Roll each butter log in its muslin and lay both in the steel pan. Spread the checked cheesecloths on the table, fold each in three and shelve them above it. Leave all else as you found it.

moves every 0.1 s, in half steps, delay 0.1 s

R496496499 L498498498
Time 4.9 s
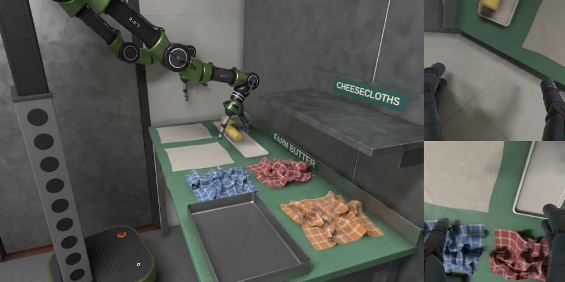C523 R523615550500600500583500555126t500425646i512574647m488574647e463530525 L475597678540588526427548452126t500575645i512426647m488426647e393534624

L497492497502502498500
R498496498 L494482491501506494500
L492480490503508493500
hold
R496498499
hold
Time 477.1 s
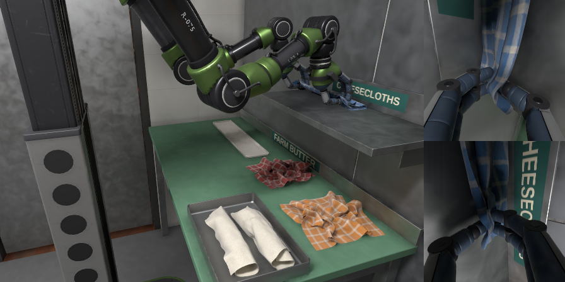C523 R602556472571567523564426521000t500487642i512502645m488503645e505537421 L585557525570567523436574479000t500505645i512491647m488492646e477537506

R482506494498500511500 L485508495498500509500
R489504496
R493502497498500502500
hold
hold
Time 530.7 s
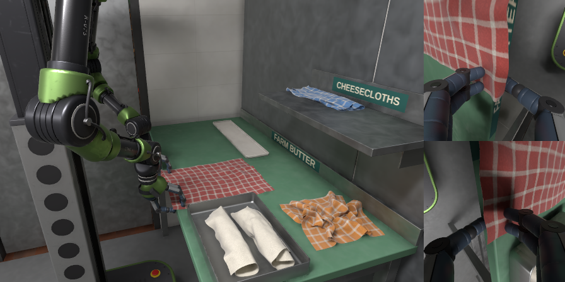C523 R467647458559579519575438525023t500481645i512521646m488522646e427543384 L448647516559579519425562476023t500519644i512479646m488479646e370542548

R496496499t500504499i500496500m500496500 L498498500t500481492i500516495m500516495
R496496499t500504499i500496500m500496499 L496498499
R496496499t500501502i500497501m500496501 L496500501t500493498i500509498m500509498
R496496499t500501502i500497501m500497501 L498500500t500499501i500503500m500503500
Rt500501502i500497501m500497501 L498500500t500504503i500499502m500499502
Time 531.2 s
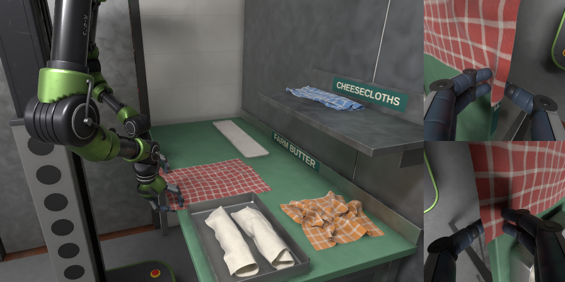C523 R466646457559579519575438525015t500485645i512517646m488518646e427543383 L447646516559579519425562475001t500507641i512489644m488488644e369541549

R498498498t500503500i500496500m500495500 L496500501t500504503
R496498499t500504499i500497499m500496499 L496500501
R496496499t500512494i500490496m500490496 L496498499t500500501i500501500m500501500
R496496499t500519491i500485494m500484494 L496498499t500498500i500502500m500503500
R496496499t500518491i500485494m500484494 L496496499t500497499i500503499m500503499
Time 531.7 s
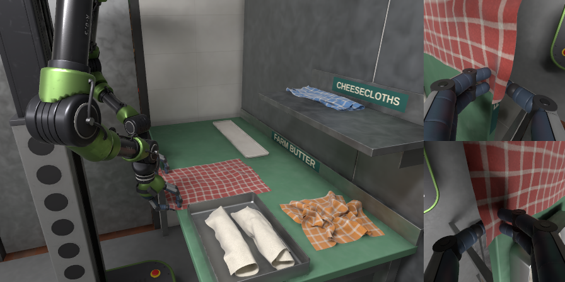C523 R465645457559579519575438525001t500493643i512511645m488511645e428542382 L447646516559579519425561475006t500510644i512487645m488487645e369541550

R496498499t500509496i500491497m500490496 L496496499t500496498i500504499m500504499
R498500498 Lt500496498i500504499m500504499
Rt500508496i500492497m500490496 Lt500496499i500504499m500504499
Rt500509496 Lt500496499m500503499
Rt500510495i500491496m500489495 Lt500496499i500504499m500504499
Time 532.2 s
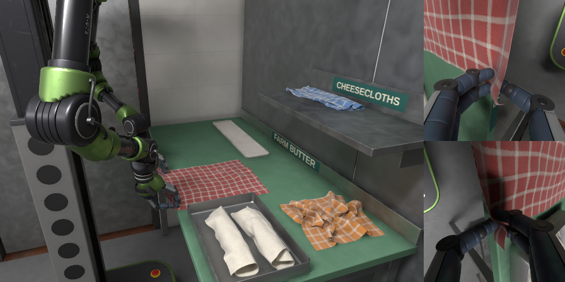C523 R465645457559579519575438525000t500497641i512508644m488509645e429542381 L446645516558579519425561475000t500506642i512492644m488492644e369541551

Ri500490496m500488495 Lt500495498i500505499m500504499
Rt500511494 Lt500494497i500506498m500505498
Ri500489495m500487495 Lt500493497i500507498m500506498
Lt500492497m500507498
Lt500492496i500508497
Rt500512494 Lt500490495i500509496m500508497
Li500510496m500509496
R500496500 L500496500t500489494
R500486500 L500486500t500488494i500511496m500510496
R500470500500500502500 L500470500i500511495
R500454500 L500454500t500487493i500512495m500511495
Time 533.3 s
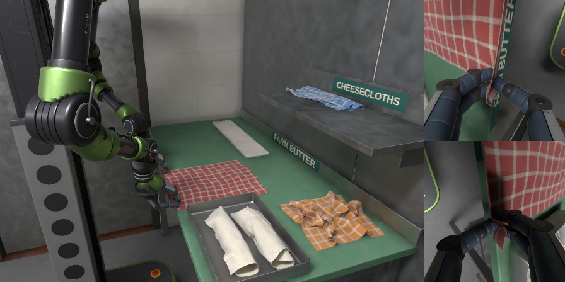C523 R465644457559579519575438525000t500497641i512508644m488509645e428542381 L446644516558579519425561475000t500504642i512493645m488494644e369541551

R500442500498500502500 L498442502500500502500t500486493
R502438500 L498438502m500511495
R502436502 L500436502498500502500i500512494
R502438500500500502500 L500438502
R502438502 L502438502m500512495
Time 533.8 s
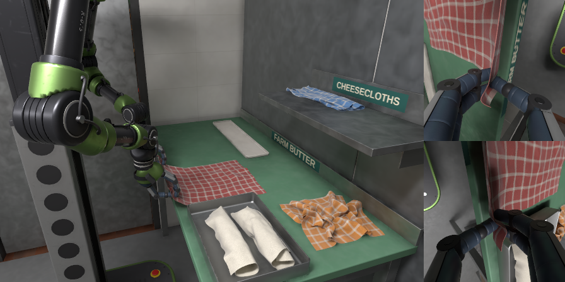C523 R465633457557580519576440525000t500497641i512508644m488508645e426539376 L446633516558580518424560475000t500504642i512493645m488494644e364538554

R504438501 L502438502500500502500
R504438501498500500500 L502436502
R506438501 L503436503t500486492i500513494
R506442501 L503444503
R504452499 L505454503500500502500
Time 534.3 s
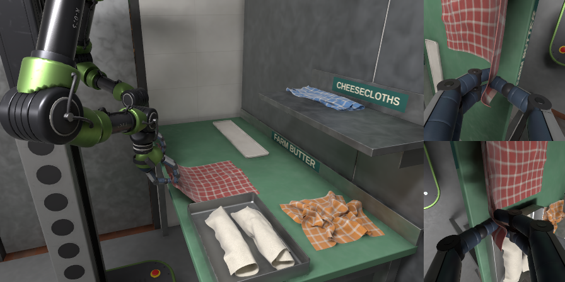C523 R465619457556580519576441525000t500497641i512508644m488508645e423537373 L446619516556581518423559475000t500504642i512494645m488494645e359535554

R504468499500502502500 L502468502
R502482500
R502494500
hold
hold
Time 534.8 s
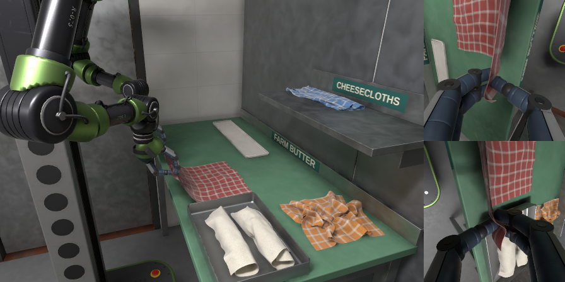C523 R466613457556581518577441525000t500497641i512508644m488508645e421536372 L446613517556581518423559475000t500504642i512494645m488494645e358534554

hold
R504508501498500502500 L504508501498500502500
R511516502497500505500 L509516502497500505500
R517528504496500509500 L515528503496500509500
R523536503495500513500 L521534503495500513500
R530540506495500515500 L526538505495500515500
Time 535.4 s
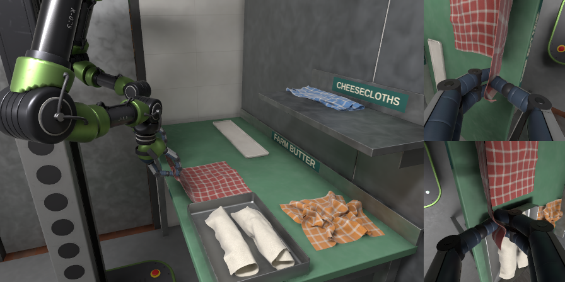C523 R468615457554582517579443525000t500497641i512508644m488508645e419538376 L448615517554583517422556474000t500504642i512494645m488494645e358535550

R534538507494500518500 L530538506494500518500
R537536508494500520500 L534536505494500520500
R541532509493500524500 L536532506493500524500
R543530509491500525500 L543530509494500526500
R545528510492500526500 L545528510492500526500
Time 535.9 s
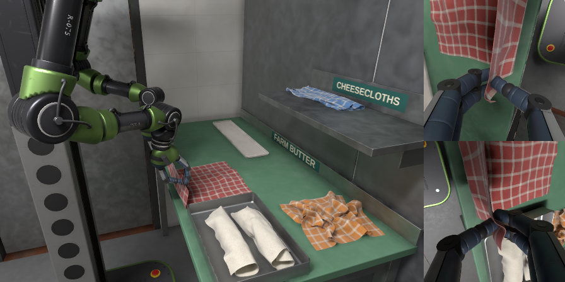C523 R474623459542590514585456528000t500497641i512508644m488508645e414543391 L454623518542590513415544472000t500504642i512494645m488494645e365542536

R545528510491500525500 L547528510492500526500
R546528512492500526500 L545528510491500525500
R543528511491500525500 L543528511493500524500
R541530511491500525500 L541530511493500524500
R539532510493500522500 L539532510493500524500
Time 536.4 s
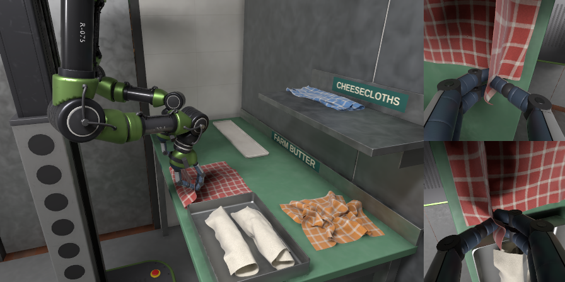C523 R483630461524597508592475530000t500497641i512508644m488508645e423549408 L463630520525597507408526470000t500503642i512494645m488494645e382549528

R539534510493500522500 L537534510493500522500
R537536510492500520500 L537536510493498522500
R535536511492500520500 L535536509494500520500
R528530508494500518500 L530530508496500517500
R522522505495500513500 L522524505497500513500
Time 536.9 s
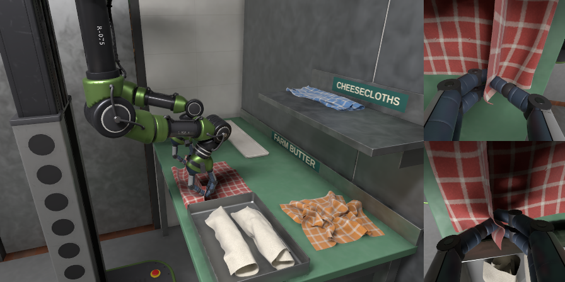C523 R492637463508600503595491531000t500497641i512508644m488508645e437551420 L471637522508600502405508469000t500503642i512494645m488494645e402551526

R511512502 L511512504498500509500
hold
hold
hold
hold
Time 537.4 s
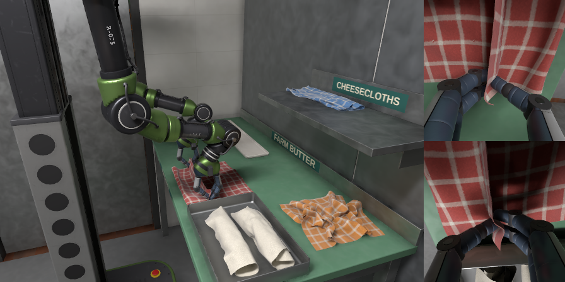C523 R494641464502600500595498531000t500497641i512508644m488508645e444551425 L474641523501600500405502469000t500503642i512494645m488494645e410551526

R500500500 L500500500
R502500502t500510495i500490496m500489495 L502500500t500488494i500511495m500510495
R504500501t500502499i500495499m500495498 L504500501t500497498i500505498m500504498
R507498503t500490503i500505502m500504501 L507498503t500509502i500494501m500494501
R509498502t500487504i500508502m500507502 L507498503t500513503i500491501m500490501
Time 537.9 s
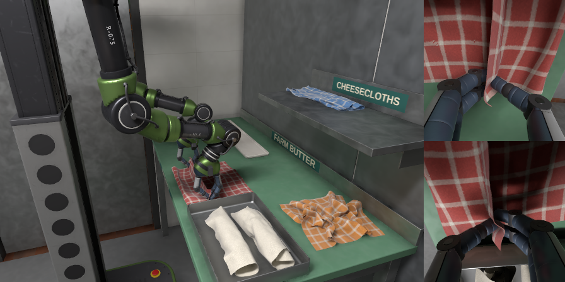C523 R495641464502600500595498531000t500497642i512508645m488508645e444551425 L474641523502600501405502469000t500503642i512493645m488494645e410551526

R509498502t500482504i500513502m500512502 L509498502t500516504i500488502m500488502
R509498502t500489502i500509501m500509501 L509498502t500511502i500491501m500490501
R509498502t500493500i500507500m500507500 L509498502t500508501i500492501m500492501
R509498504t500496500i500505500m500505500 L509498504t500505500i500494500m500494500
R511498504t500496500i500505500m500505500 L511498504t500505500i500495500m500495500
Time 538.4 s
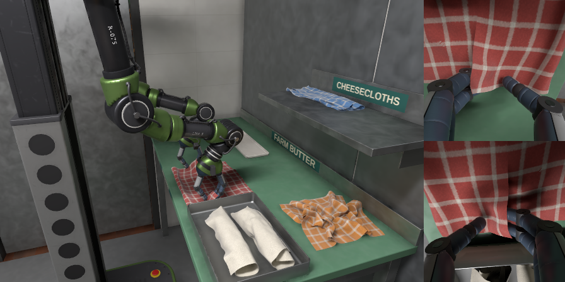C523 R497640465502600500595498531023t500479646i512519647m488519647e446551426 L476640524502600501405502469022t500520646i512481647m488481647e412551526

R513498503502500498500 L513498505501500496500
R515496505t500497500i500503500m500503500 L515496505t500503500i500497500m500497500
R518496506503500495500 L515496505501500494500
R515496505 L513496505501500496500
R509498502501500496500
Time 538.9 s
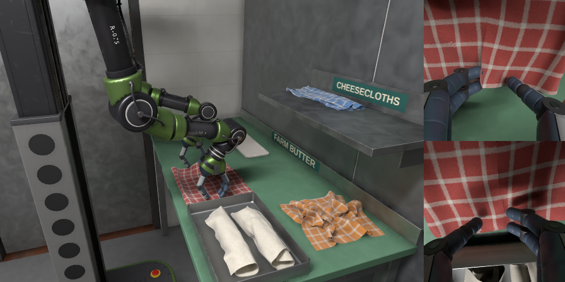C523 R500640466503600501595496531033t500475646i512525647m488524647e448551427 L480640525504600501405504469033t500526646i512476647m488476647e414551526

hold
R498498500
hold
hold
hold
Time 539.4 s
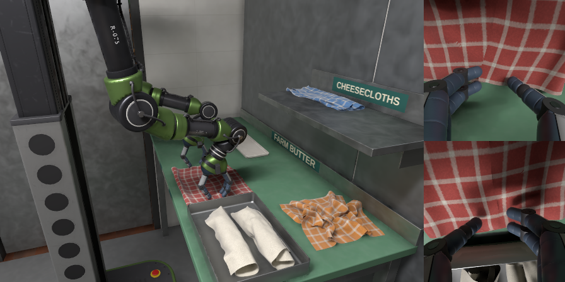C523 R501640466505600502595495531034t500474646i512525647m488525647e448551427 L481640525505600501405505469034t500526646i512475647m488475647e415551526

hold
hold
R498498498
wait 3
R496490499501500496500t500499500i500501500m500501500 L497488497501500496500t500501500i500499500m500499500
R492476500502500491500t500497500i500503500m500503500 L494476493504500491500t500503500i500497500m500497500
R484462500505500485500t500497500 L487460489505500485500
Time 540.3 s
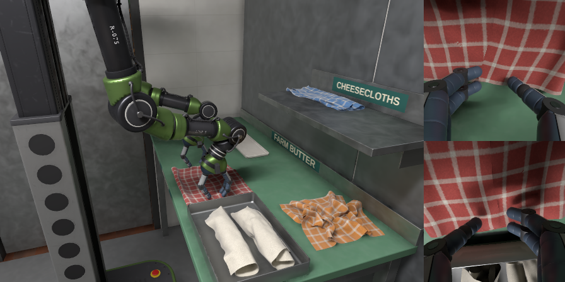C523 R501639466506600502595494531034t500474646i512526647m488525647e447551427 L481639525506600501405506469035t500527646i512475647m488475647e414551526

R476452501508500480500t500497500i500503500m500503500 L480452486505500478500t500503500i500497500m500497500
R467448499512500479500t500497500i500503500m500503500 L472450484503498475500t500503500i500497500m500497500
R463450498516502478500t500497500i500503500m500503500 L467452483502498473500t500503500i500497500m500497500
R456456494518502478500t500496500i500504500m500504500 L463456480500498473500t500504500i500496500m500496500
R449460493518502478500 L460458476500498473500
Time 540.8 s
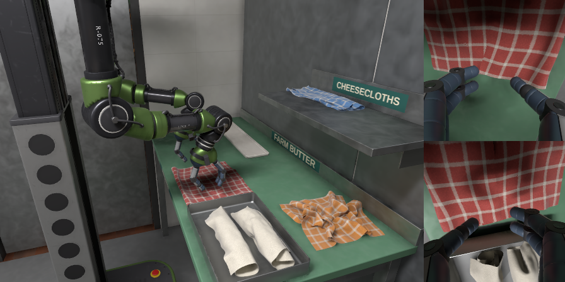C523 R496629466520597509593478529044t500469646i512530647m488530647e435551418 L476629522522597504408522469044t500531646i512470647m488470647e399551526

R442464490518502478500t500496500i500504500m500504500 L454462476498498472500t500504500i500496500m500496500
R440468489518502480500 L451468474498500472500
R444474488514500482500t500497500i500503500m500503500 L452476476499500476500t500503500i500497500m500497500
R453482490511500485500 L461482480500500482500
R470490494 L475490489
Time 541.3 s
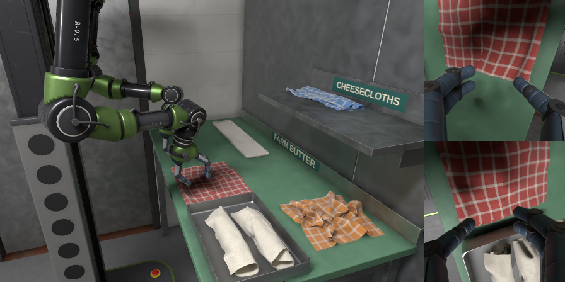C523 R485622464535592520589461525053t500464646i512534647m488534647e418548404 L467622517540592504414539468053t500536646i512466647m488466647e378547528

L489496496499500494500
R498498500502500500500
hold
hold
hold
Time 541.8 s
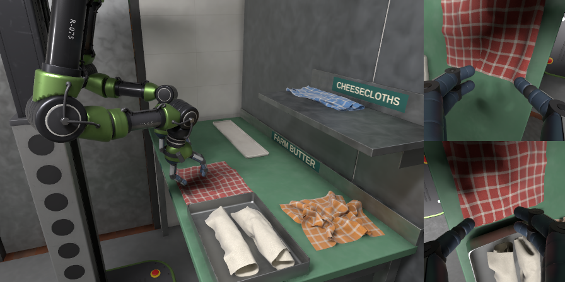C523 R482621464537590522588458524054t500464646i512535647m488535647e414546399 L465621516543590504415542468054t500536646i512465647m488465647e372546530

R490508494499500496500t500497500i500503500m500503500 L489506498503500497500t500502500i500497500m500497500
R481518488498500490500t500496500i500504500m500504500 L477516497507500494500t500504500i500496500m500496500
R467532481496500484500t500494500i500507500m500507500 L464530496510498490500t500506500i500493500m500493500
R460540476498502480500t500497500i500503500m500504500 L456540496513498485500t500503500i500497500m500497500
R459548474497502478500t500492500i500508500m500508500 L454548496516498482500t500508500i500492500m500492500
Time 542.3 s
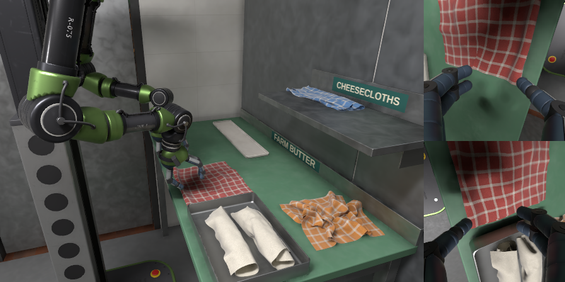C523 R479625462543588521585453524063t500459646i512540647m488540647e413545396 L462625516547588508417547469063t500541646i512460647m488460647e370544532

R464550475499500476500t500496500i500504500m500504500 L458552495516500482500t500504500i500496500m500496500
R474554483499500478500t500492500i500508500m500508500 L469554497515500484500t500508500i500492500m500492500
R481558488498500480500 L479556497513500487500m500494500
R488560494 L487560497508500490500
R493562497500500492500t500498500i500503500 L493564497505500493500t500503500i500497500
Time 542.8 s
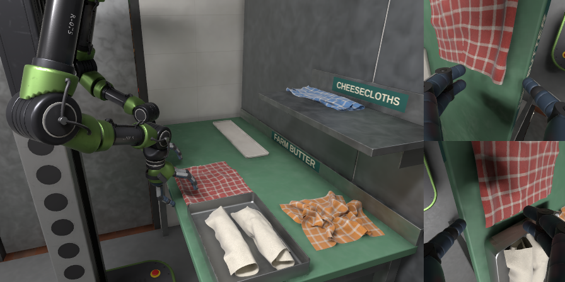C523 R473636458557580519577440525080t500451646i512548647m488548647e417542385 L455636515557580518424559475080t500549646i512452647m488452647e367542544

R496564499 L496564499
R496564499 L496564499
R496554499 L498554498
R498542500 L500542498
R500524498 L500524500
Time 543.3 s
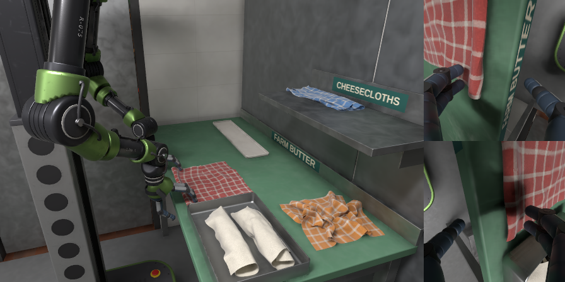C523 R472649458559579519575438524083t500450646i512550647m488549647e422544388 L454649515559579519425562475084t500551646i512450647m488451647e373544544

hold
R500502500 L498502500
hold
Li500500499
hold
hold
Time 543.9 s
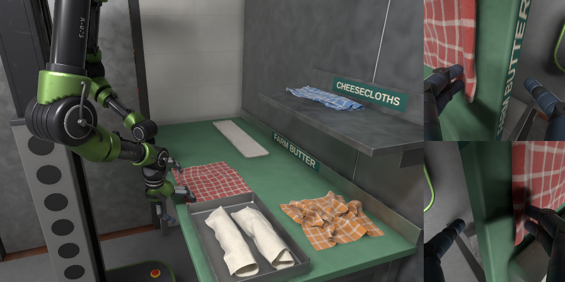C523 R472651458559579519575438524083t500450646i512550647m488550647e423545389 L454651515558579519425561476084t500551646i512450647m488450647e375545543

Rm500500499
R500502500
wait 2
R500500502
Rm500500501
Ri500499499
R500500500
Rm500499500
Lm500501499
Rt500501500i500498500 L502500500t500499500i500502501m500501500
R502498500t500508500i500493501m500494501 L502498500t500491499i500508500m500507500
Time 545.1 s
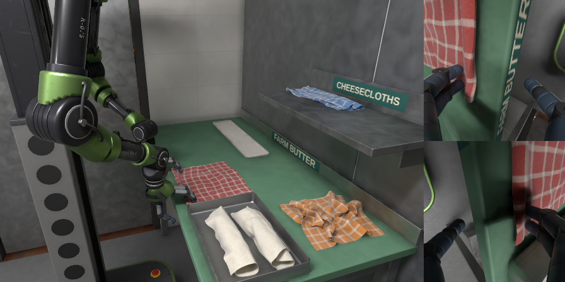C523 R472651458559579519575438524083t500450646i512550646m488551647e423545389 L454651515558579519425561476084t500551646i512450646m488450646e375545543

R502496500t500504500i500495501m500495500 L502496500t500496499i500505500m500505500
R500496498m500495500 L500496500t500500499i500501500m500502500
R495496497t500502500i500495500m500496500 L498496500t500494500i500507500m500508500
Rt500501500i500499500m500499500 L496496499t500497500i500504500m500504500
R494496499t500507499i500495500m500495500 L496496499t500495500i500505500m500505500
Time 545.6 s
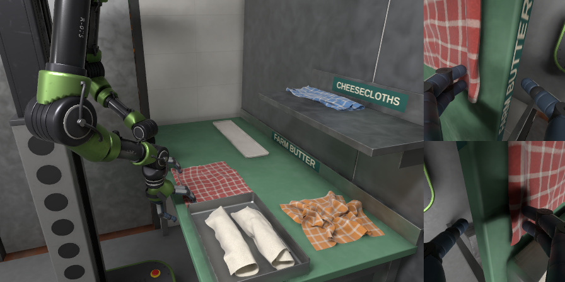C523 R472650458559579519575438524074t500455646i512545647m488546647e423544389 L454650515558579519425561475072t500545645i512456647m488455646e374545543

R494496499t500503500i500497500m500497500 L493496497t500496500i500503500m500504500
R494494499t500505500i500495500m500495500 L493496497t500490500i500508500m500508500
R496494499i500495500m500495500 L493496497t500499500i500501500m500501500
R496494499t500505500i500495500m500495500 L496496499t500493500i500506500m500506500
R493496497i500495500m500495500 L496496499t500499500i500503500m500503500
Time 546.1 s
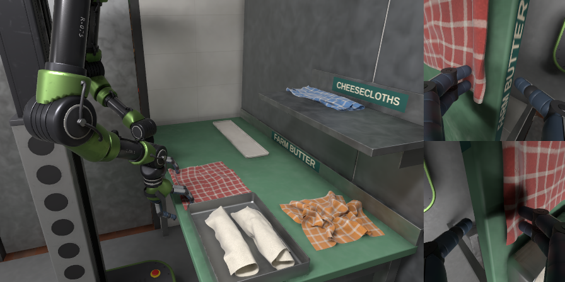C523 R471649457558579519575439524062t500461646i512540647m488541647e423544388 L453650514558579519425561476060t500538645i512461647m488460646e374544544

R493496497t500505500i500495500m500495500 L496494499t500496500i500505500m500505500
R493496497i500495500m500495500 L493496497i500505500m500505500
R495496497t500505500i500495500m500495500 L493496497t500496500i500505500m500505500
R495496497i500495500m500495500 L493496497i500505500m500505500
R494496499t500505500i500495500m500495500 L494496499t500495500i500505500m500505500
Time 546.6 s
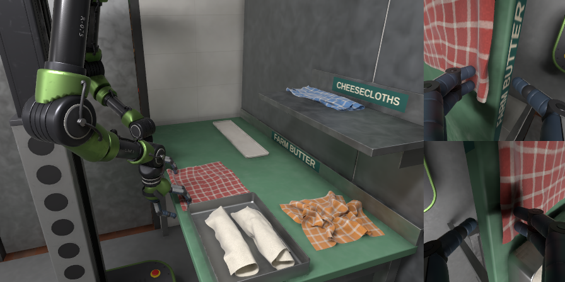C523 R470649457558579519575439524050t500467646i512534647m488534647e423544386 L452649514558579519425561476049t500533645i512467647m488466647e374544546

R494494499i500494500m500495500 L494496499i500505500m500505500
R494494499t500505500i500494500m500495500 L494494499t500495500i500505500m500505500
R495496497i500495500m500494500 L493494497i500505500m500505500
R495496497t500505500i500494500m500494500 Lt500496500i500505500m500505500
R493496497m500495500 L495496497t500497500i500505500m500505500
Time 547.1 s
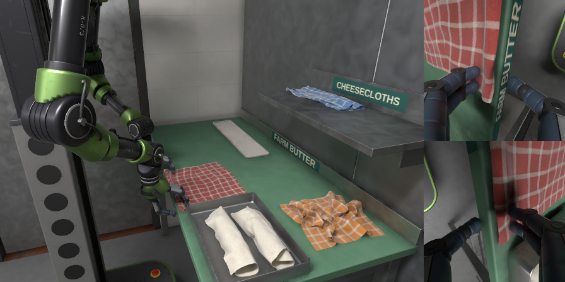C523 R469648457558579519575439524037t500473646i512527647m488528647e424543385 L450648514558579519425561476037t500527645i512473647m488472647e373543547

R493496497t500506498i500494498m500495498 L496496499t500496500i500505500m500505500
R494496499t500503500i500496500m500496500 L493496497t500496500i500505500m500505500
R496496499t500504500i500494500m500495500 L493496497t500496500i500506500m500505500
R496496499t500503501 L493496497t500496500m500505500
R493496497t500504500i500494500m500495500 L494496499t500495499i500505499m500505499
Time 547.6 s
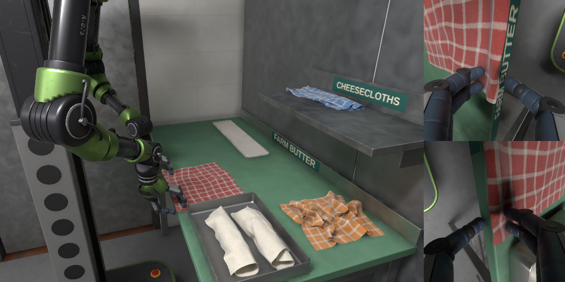C523 R468647456558579519575439524025t500479645i512521647m488522647e425543383 L449647513558579519425561476025t500521645i512479647m488478647e373543549

R493496497t500504500m500495500 L496496499t500498501m500504500
R493496497t500505500i500494499m500495500 L496496499t500496501i500506500m500505500
R496496499i500495499m500495500 L495494497t500496500m500505500
R496496499t500505500i500494500m500494500 L493494497t500494500i500505500m500506500
R496496499i500495500m500494500 L493496497i500505500m500506500
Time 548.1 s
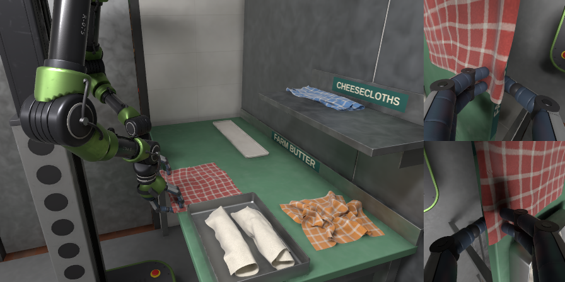C523 R467646456558579519575439524013t500485645i512515647m488516647e426542382 L448646513558579519425561475013t500515646i512485647m488484647e373542550

R493496497t500506498i500495498m500495498 L494496499t500495500i500506500m500505500
R493496497t500513494i500488495m500488495 L496496499t500495500i500506500m500506500
R496496499t500520490i500484493m500483493 L496496499t500494499i500507499m500507499
Ri500486494m500485494 Lt500494500i500507499m500507499
Rt500513493m500488495 Lt500494500i500508499m500507499
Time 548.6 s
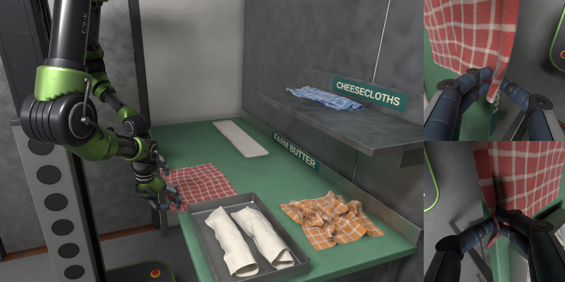C523 R465645456559579519575438524000t500495642i512507645m488508645e427542381 L447645512559579519425561475001t500509646i512490648m488491647e373542552

Rt500513493i500488495m500488495 Lt500494500i500503499m500507499
Lt500495498i500506498m500505498
Lt500491496i500510496m500509496
hold
hold
hold
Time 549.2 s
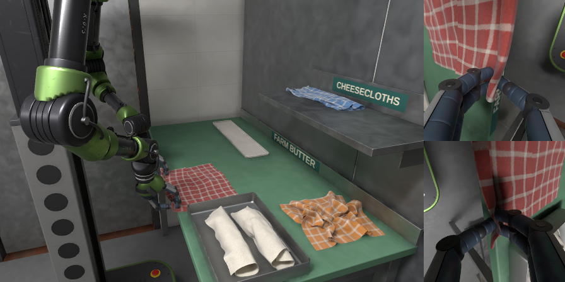C523 R465644456559579519575438524000t500496642i512507645m488508645e427542380 L447644512559579519425562476000t500507647i512491648m488491648e373542552

hold
R498492498 L500492500
R500480500 L500480500
R500464500m500488495 L500464500
R502450502498500502500 L500452502498500502500t500491496i500510497
R502442502 L500442502t500490495i500510496m500510496
R502440502499500504500 L502440502499500504500t500489495i500511496
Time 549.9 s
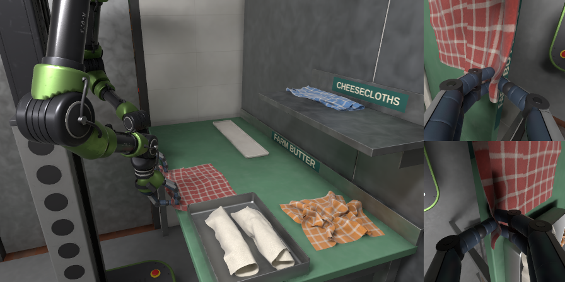C523 R465640456558579519575439525000t500496642i512507645m488507645e426540378 L447640512558579519425561475000t500507647i512492648m488492648e371541554

R502440502499500504500 L502440502499500504500t500488494i500511495m500511495
R504440501497500507500 L504440501499500506500
R507440503497500507500 L507440503497500507500t500487493i500512494m500512495
R506440501497500507500 L507440503498500509500t500486493
R506450501497500507500 L505450503i500513494m500512495
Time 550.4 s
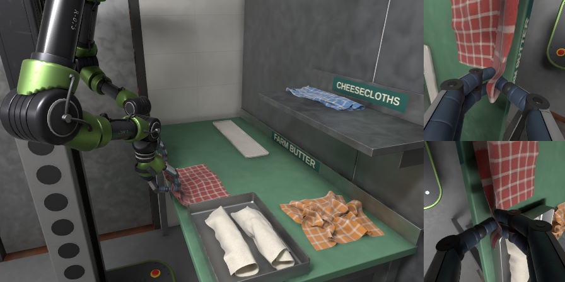C523 R466627456555582518578442525000t500496642i512507645m488507645e421538376 L448627512555582517422558475000t500506646i512493648m488493647e365538553

R504460501 L505460503499500504500t500485493m500513494
Li500514494
R502488502 L502490502t500484492m500514494
Lt500483491i500515493m500515493
Lt500482491i500516493
